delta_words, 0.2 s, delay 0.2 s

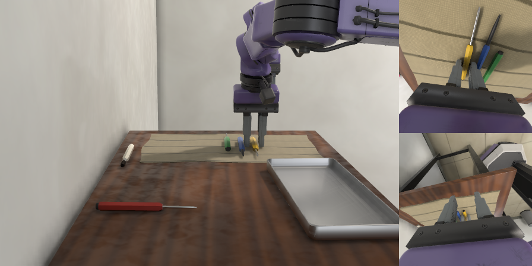R 154 205 1256, -1 97 -26, 100 0 -3, 42. L 122 262 1084, 1 98 17, -100 0 3, 21. Base. Camera 280, 0 22 98, 100 0 0

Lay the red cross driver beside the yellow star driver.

R right 0 L left 10 up 38 near 18 ccw 4 B500500500
